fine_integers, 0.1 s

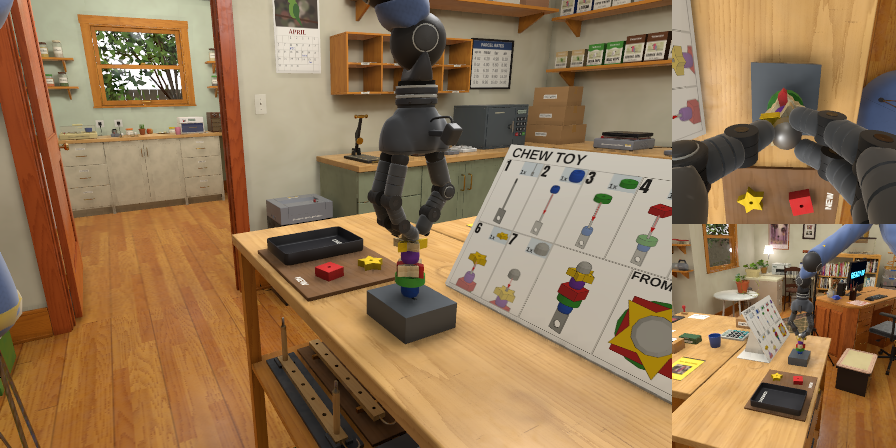R 548 -595 167, 0 -1 -100, -87 50 0, 14, tips 0 -20 176, 15 14 177, -15 21 178. Base. Camera -42 -854 354, 79 54 -28, 56 -83 -2
54837,-59492,16655,15676,-27132,102,1413,0,-1958,17629,1517,1357,17706,-1517,2052,17759,0,0,0

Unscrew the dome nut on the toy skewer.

54866,-59324,16480,21389,-22921,105,0,0,-994,17305,1517,961,17591,-1517,1098,17402,6,19,1
